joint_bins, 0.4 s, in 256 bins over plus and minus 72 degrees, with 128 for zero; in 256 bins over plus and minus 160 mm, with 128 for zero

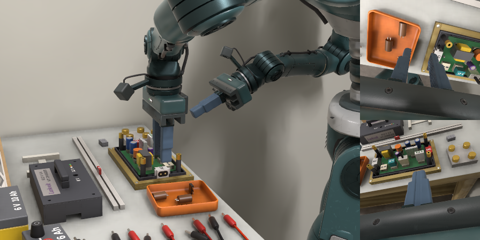R joints 7 30 -60 118 -9 -37 33, 362 27 99, 63 62 -46, 70 -71 1, 0. L joints 66 65 -98 120 -114 70 -76, 343 266 84, 0 -1 -100, 69 -72 1, 30. Torso joints 509. Base. Camera -40 1138 451, 35 -89 -30, -93 -38 3

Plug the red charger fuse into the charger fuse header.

128 128 128 128 128 128 128 0 135 109 131 94 142 129 110 70 128 128 128 128
